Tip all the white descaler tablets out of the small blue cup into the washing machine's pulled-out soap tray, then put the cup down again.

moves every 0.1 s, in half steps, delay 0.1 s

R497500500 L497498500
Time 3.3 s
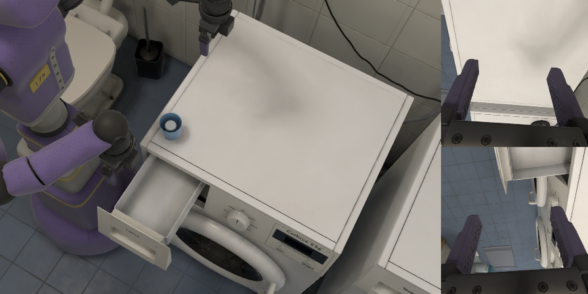C566 R459773357500600500550500587068e408734334 L506764431500600500550500587068e472725476

L496500499
L493508493499498504500
L490522488495492511500
L487536479492486517500e517530485
L482548472489482523500e521538481
L477558467488478530500e519548483
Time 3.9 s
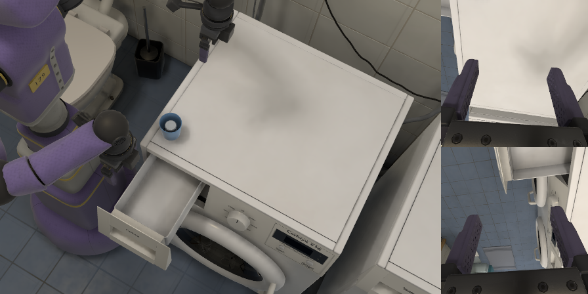C566 R459773357500600500550500587068e408734334 L505769428492600496544507589068e474729474

L471566464487472537500e519554480
L467574465487466543500e517562483
Re504504501 L462576467488460547500e514572486
L460578470490456551500e507576490
L458578474494452552500e501578493
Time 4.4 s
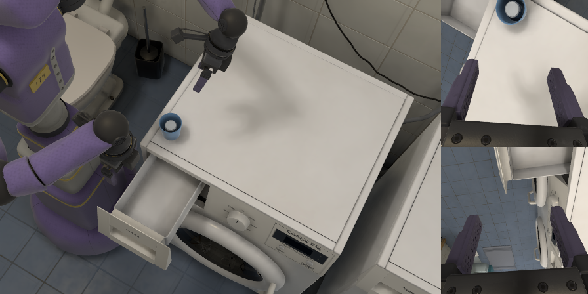C566 R459773357500600500550500587068e408735334 L498788418460589478510528596068e479744471

L460574481498452554500e496578493
L463568487500452552500e490574496
L466564492503454549500e486564500
L470556499505458544500e484558502
L476546502507464537500e483550503
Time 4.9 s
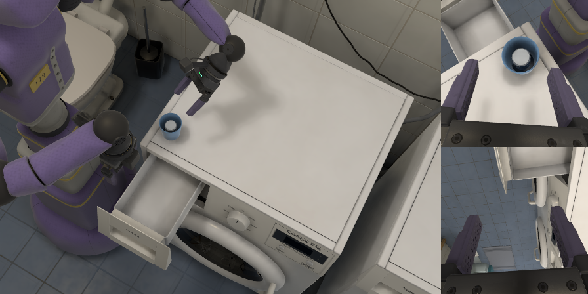C566 R459773357500600500550500587068e408735334 L488809414437561453454519587068e477764472

L479538505505472530500e486538500
L485528505503478523500e489528497
L492514503503486514500e493518496
L493504502
hold
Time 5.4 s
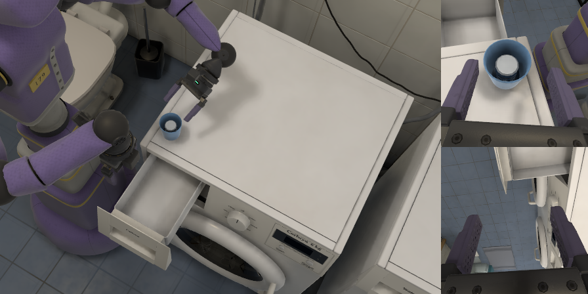C566 R459773357500600500550500587068e408735334 L484818414436547439431500572068e473773474

hold
L497498500
hold
L494504497
L494518489
L491532483
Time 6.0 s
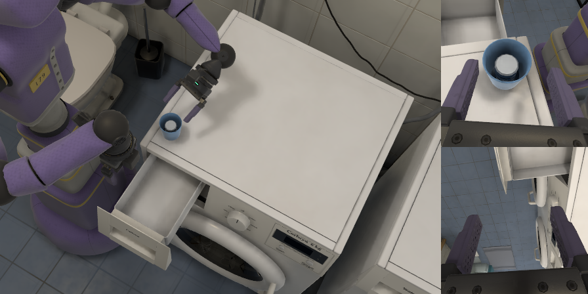C566 R459773357500600500550500587068e408735334 L484820414436547439431500572068e472774474

L485540478
L480542475
L475538477
L477528481
R496498502 L483518489
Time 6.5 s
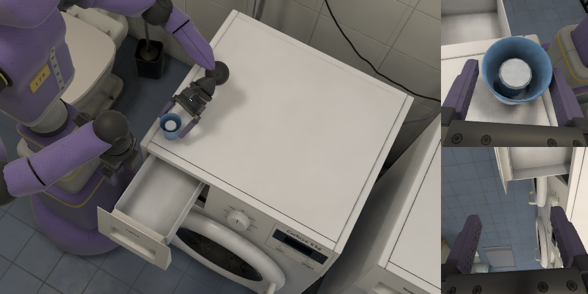C566 R459773357500600500550500587068e408735334 L480831408436546439431500573068e471780466

L489508495501500499492
L491502497
L494500497
L497500500500500500492
hold
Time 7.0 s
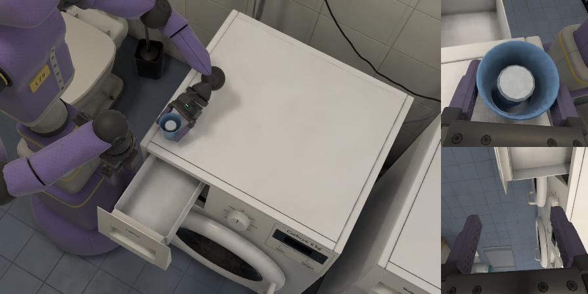C566 R459773357500600500550500587068e408735334 L478833406436547439431500573056e470782465

L496498502499500499492
hold
hold
hold
L497488500500498497500
L497478494497498492500
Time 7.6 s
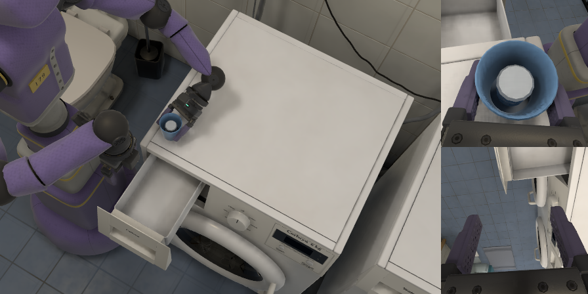C566 R459773357500600500550500587068e408735334 L478833406436547439431500573055e470782465

L497472480491496483500
L495474465487492476500
L493480446485490472500
L493486432487492471500
L493494421487492471500e505504469
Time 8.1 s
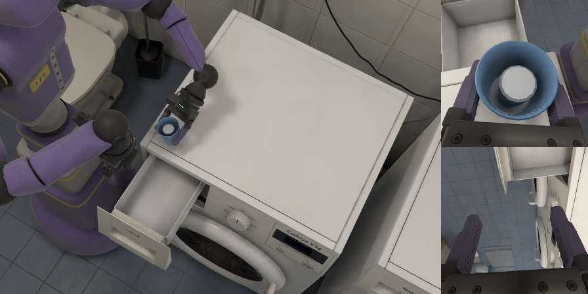C566 R459773357500600500550500587068e408735334 L478828398448552432429519568055e470779471

L492502412484490471500e503510456
L491508408484490471500
L491514408485490469500
L491522411485490469500
L491528417487490471500
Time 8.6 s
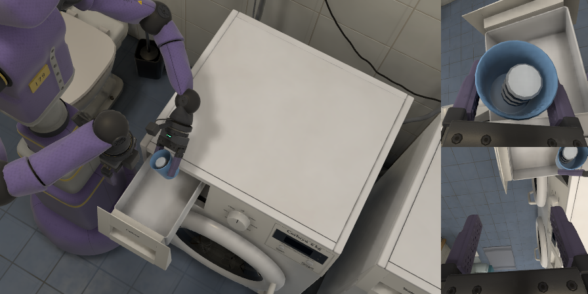C566 R459773357500600500550500587068e408735334 L476829374469553421433547558055e470783460

L493534427487490471500
L494536439487492471500
L496530460488492478500
L497522480494494486500
L497512494
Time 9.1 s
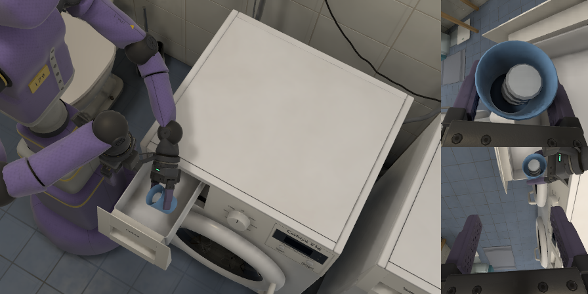C566 R459773357500600500550500587068e408735334 L475838355488548413444569546055e461791444

L497504503500500497500
hold
hold
hold
hold
L496494504
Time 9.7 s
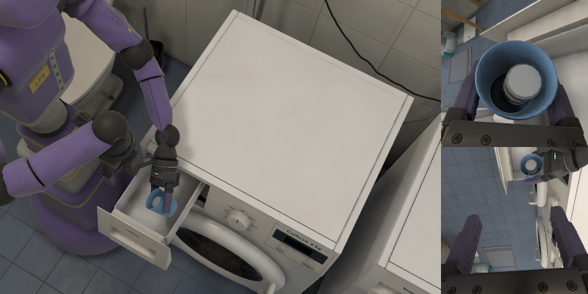C566 R459773357500600500550500587068e408735334 L475840354491548413446571545055e459793442

L494492506
hold
hold
L497496503497510480500
L497496503495522459500
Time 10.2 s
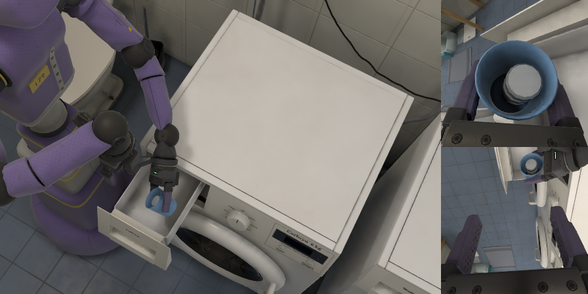C566 R459773357500600500550500587068e408735334 L475840355491548413448573545055e460792443

L497496503494532442500
L497496503493538429500
L497498503491540425500
L497498503491538428500
L497496503493536435500
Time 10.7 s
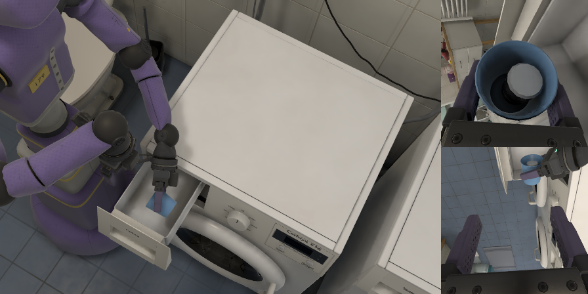C566 R459773357500600500550500587068e408735334 L475840355491547412516588546055e458794443

L497496503494530442500e503496494
L497496503495526451500
L499496504496524458500
L497496503496520460500
L497498503496518466500
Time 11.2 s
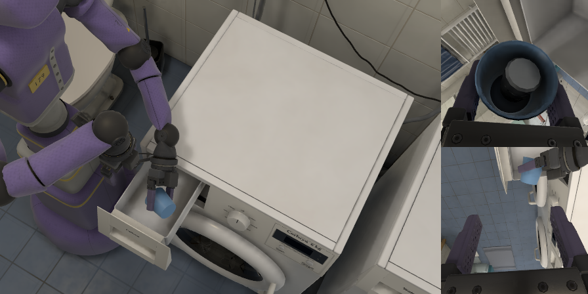C566 R459773357500600500550500587068e408735334 L475840355491548413566568530055e458794443

L497498503497516472500
L497496503498512479500
L497496503500506489500
hold
hold
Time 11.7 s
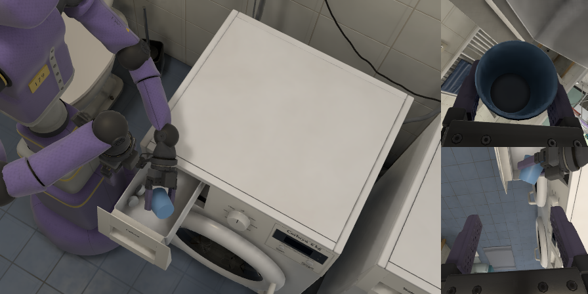C566 R459773357500600500550500587068e408735334 L475840354491548413581554521055e457795443

hold
L499496504499500499500
hold
hold
hold
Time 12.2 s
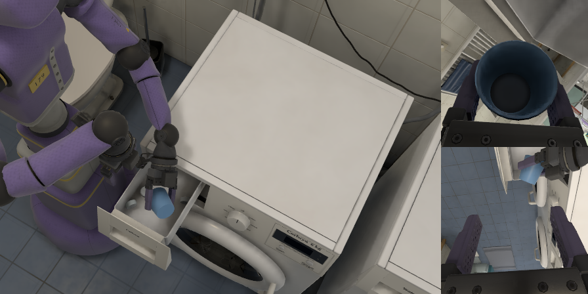C566 R459773357500600500550500587068e408735334 L475840355491547412582554521055e457795443

hold
L497496503502488521500
L497496503505476544500
L497496503506468561500
L497496503506462572500
L497498503509458578500
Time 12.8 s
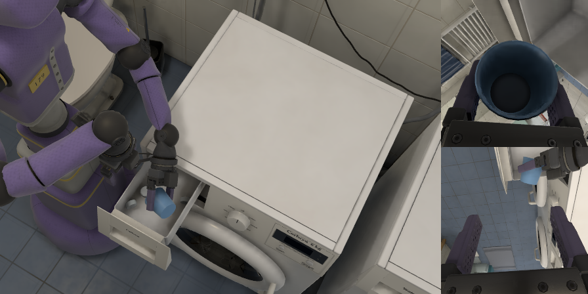C566 R459773357500600500550500587068e408735334 L475840355491547412558574534055e457795443

L497498503509458578500e511492494
L497496503509458578500
L497494503507458576500
L497496503507460571500
L499492507509468563500
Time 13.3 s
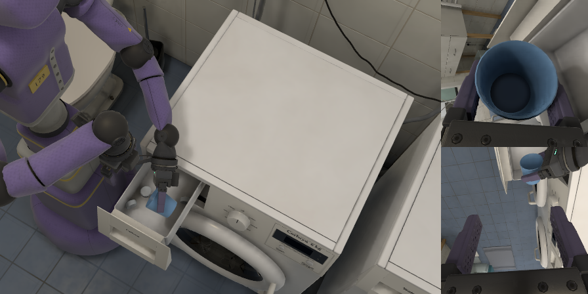C566 R459773357500600500550500587068e408735334 L475840354491548413477584548055e459793443

L501472528511484549500
L498452554514500538500
L499450576515510534500
L502456590515512534500e534462563
L504464600515512534500
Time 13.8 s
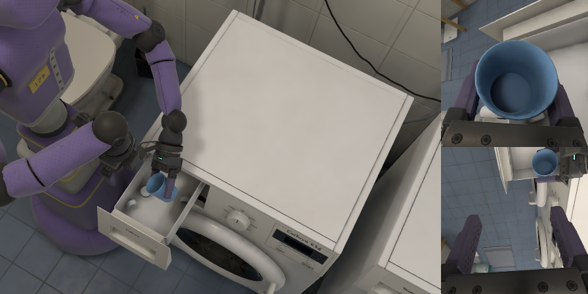C566 R459773357500600500550500587068e408735334 L476832365479552417437558552055e468786454

L504474606515512534500
L502482605515512534500
L504490600516512532500
L502502590518512534500
L500512578516512532500
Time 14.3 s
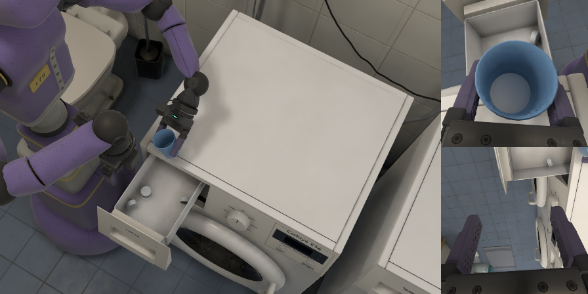C566 R459773357500600500550500587068e408735334 L477826393455553428429527565055e471779471

L498520557515510531500
L497524535513510527500
L495520517507506515500
L494514506
hold
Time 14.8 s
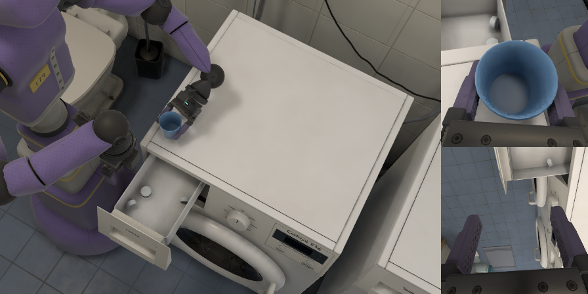C566 R459773357500600500550500587068e408735334 L478832406436547439431500572055e470781467

hold
hold
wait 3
L496498499
hold
L496498499
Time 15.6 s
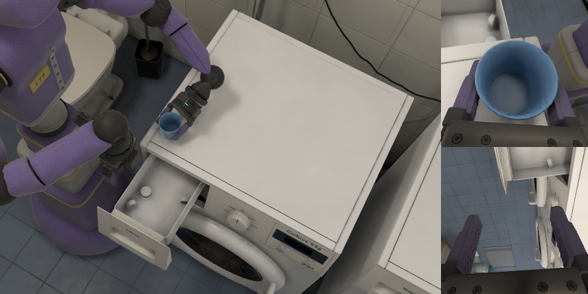C566 R459773357500600500550500587068e408735334 L478833406436547439431500572055e470782466

hold
L497498500
L497498500500500500513
hold
hold
hold
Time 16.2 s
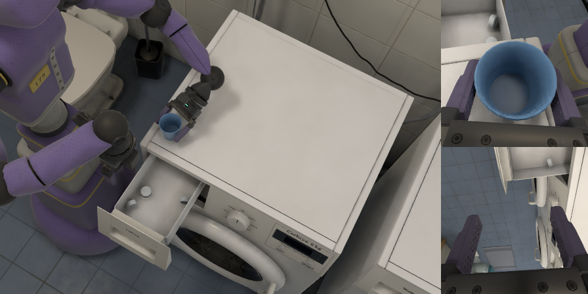C566 R459773357500600500550500587068e408735334 L478833406436547439431500572068e470782466

L497496503
L504484510
L515470517
L525452526
L533436532
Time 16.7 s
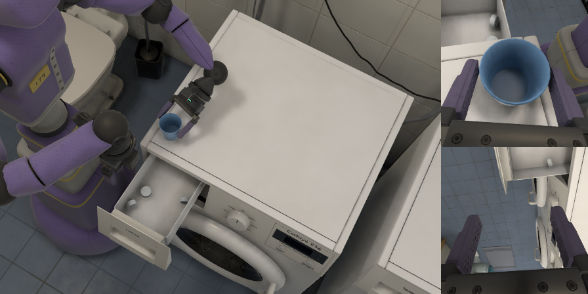C566 R459773357500600500550500587068e408735334 L481828409436547439431500572068e471780468

L537424522e520460502
L536418506
L530432495
L520452491
L507472493
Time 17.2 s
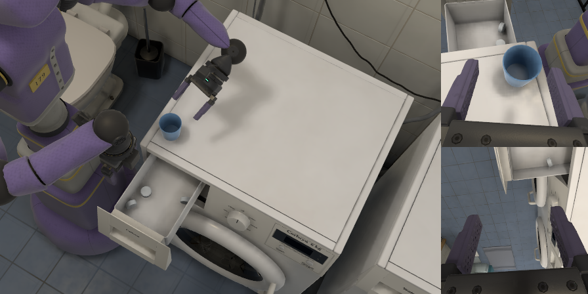C566 R459773357500600500550500587068e408735334 L491810412436547439431500572068e475770470

hold
hold
hold
hold
hold
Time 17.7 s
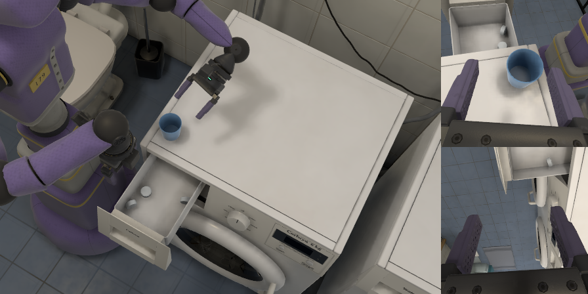C566 R459773357500600500550500587068e408735334 L492808411436547439431500572068e476769469

hold
hold
hold
hold
hold
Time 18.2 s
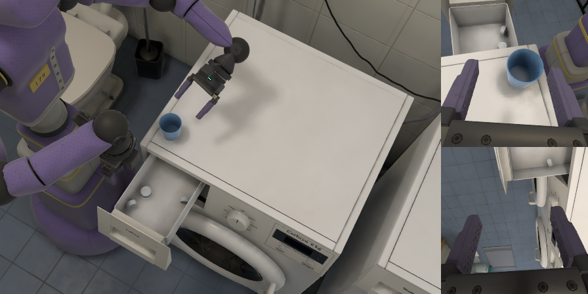C566 R459773357500600500550500587068e408735334 L492808411436547439431500572068e476769469

done
